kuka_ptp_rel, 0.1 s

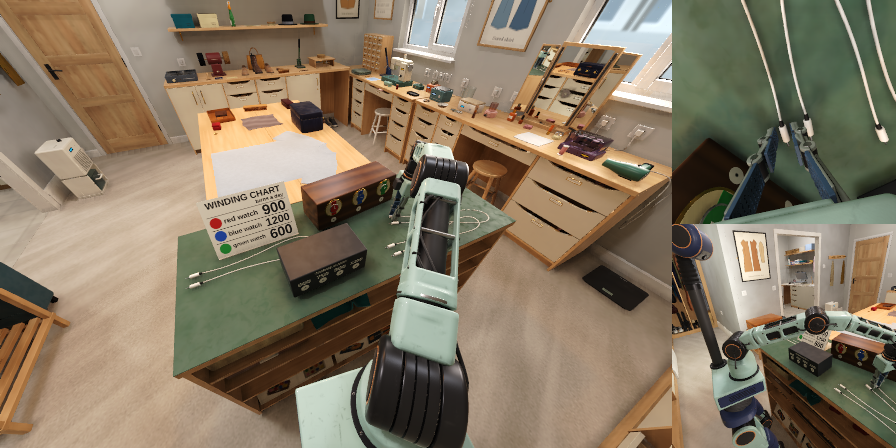R joints 34 67 5 45 4 71 -113, 618 -315 923, 3 16 -99, -98 18 0, 24. Torso joints 418. Camera -1 113 1557, 69 -19 -70, -27 -96 0

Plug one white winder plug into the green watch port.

GRIP(0.8)
